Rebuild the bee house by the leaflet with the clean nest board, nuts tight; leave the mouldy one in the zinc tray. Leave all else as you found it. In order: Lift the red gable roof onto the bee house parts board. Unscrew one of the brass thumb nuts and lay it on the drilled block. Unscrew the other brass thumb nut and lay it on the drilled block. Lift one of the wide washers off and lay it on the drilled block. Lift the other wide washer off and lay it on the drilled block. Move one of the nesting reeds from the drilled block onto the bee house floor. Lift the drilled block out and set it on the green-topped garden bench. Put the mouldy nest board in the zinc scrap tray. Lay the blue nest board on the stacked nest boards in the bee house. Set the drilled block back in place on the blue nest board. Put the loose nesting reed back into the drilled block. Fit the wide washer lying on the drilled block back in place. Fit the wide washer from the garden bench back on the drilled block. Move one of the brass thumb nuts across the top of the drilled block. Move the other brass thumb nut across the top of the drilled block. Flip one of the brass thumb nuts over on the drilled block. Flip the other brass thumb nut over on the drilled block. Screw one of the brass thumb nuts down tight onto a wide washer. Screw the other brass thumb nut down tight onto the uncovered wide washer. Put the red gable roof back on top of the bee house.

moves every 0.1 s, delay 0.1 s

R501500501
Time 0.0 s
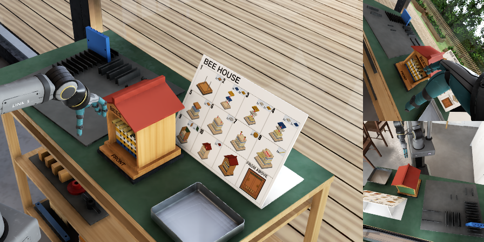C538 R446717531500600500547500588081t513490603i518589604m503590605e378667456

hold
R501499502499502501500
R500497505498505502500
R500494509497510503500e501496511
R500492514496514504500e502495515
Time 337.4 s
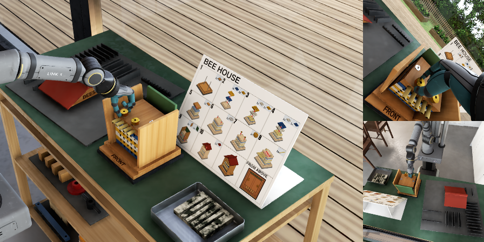C538 R464740574500600500577500564011t513524605i513558605m505536563e383670515

Rt501509497i501491498m500500498
Rt501515495i502485496m500500497
Rt501517494i502484495
Rt501517495i502483495m500500497
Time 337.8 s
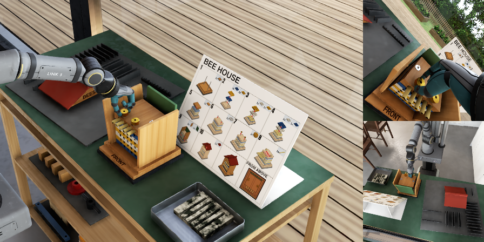C538 R464740574500600500577500564008t513525604i513556605m505536561e383670515

Rm500500497
hold
Rm500500497
hold
hold
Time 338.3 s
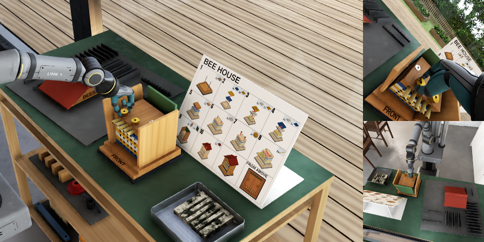C538 R464740574500600500577500564008t513526604i512556605m506536557e383670515

R502493502501494500500i503483494m500500498
R503488506501487500500
R505489511500472500500
R506494517500460500500t501517494m500501498
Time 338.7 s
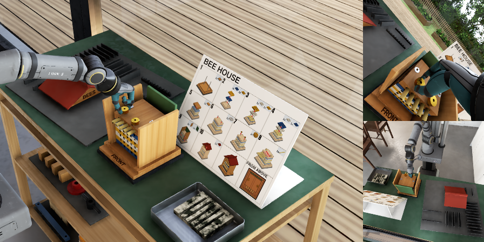C538 R464737576500600500570500571008t513525604i513556605m506537554e383670515

R508499521500450500500
R509500522501447500500
R509500519501452500500
R507500515501461500500
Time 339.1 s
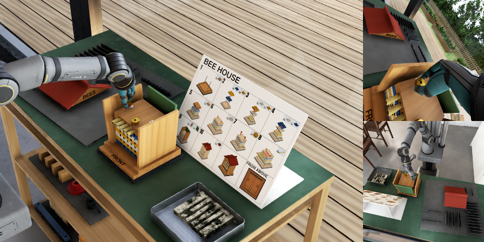C538 R467736583500600500519500598009t513525604i513556605m506537553e397676515

R504500509501476500500
hold
R500500501500497500500
hold
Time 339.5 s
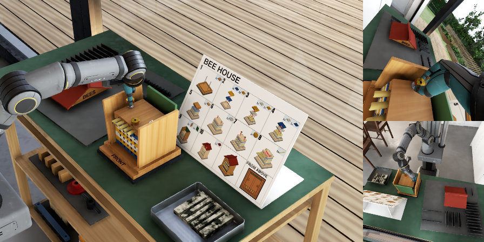C538 R468737586500600500491500600009t513525604i513556605m506537553e408685517

hold
R501501499
R501502499
R501503499
R501503499
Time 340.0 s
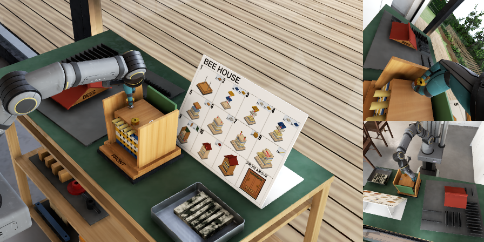C538 R468737586500600500491500600009t513525604i513556605m506537553e408685517

R501503500
R500502500500502500500
R500502500500516500500
R500501500500533500500
